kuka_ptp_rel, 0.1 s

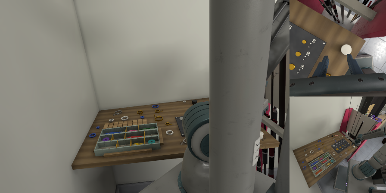R joints -49 -32 -119 137 -72 32 79, 126 -377 65, 0 -22 -97, -100 3 -1, 46. Torso joints 435. Base. Camera -170 331 485, 77 -53 -35, -60 -79 -12

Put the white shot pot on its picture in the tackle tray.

PTP_REL {A1 0.73, A2 -0.52, A3 -0.54, A4 -0.24, A5 -1.06, A6 -0.44, A7 -1.67}
